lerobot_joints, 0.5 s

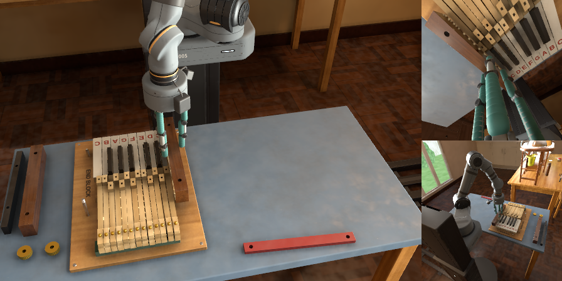R joints -33 73 24 130 -9 30 -47, 409 -100 95, 0 -1 -100, 1 -100 1, 45. Torso joints 717. Base. Camera 1219 -150 840, -72 14 -67, 19 98 0
{"j1.pos": -32.9, "j2.pos": 72.9, "j3.pos": 23.7, "j4.pos": 129.8, "j5.pos": -8.7, "j6.pos": 30.1, "j7.pos": -47.0, "grip.pos": 35, "t1.pos": 717.3, "forward.pos": 0.0, "left.pos": 0.0, "turn_left.pos": 0.0}

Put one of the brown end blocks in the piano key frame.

{"j1.pos": -33.2, "j2.pos": 73.3, "j3.pos": 25.9, "j4.pos": 130.1, "j5.pos": -7.8, "j6.pos": 27.1, "j7.pos": -46.4, "grip.pos": 28, "t1.pos": 717.4, "forward.pos": 0.0, "left.pos": 0.0, "turn_left.pos": 0.0}
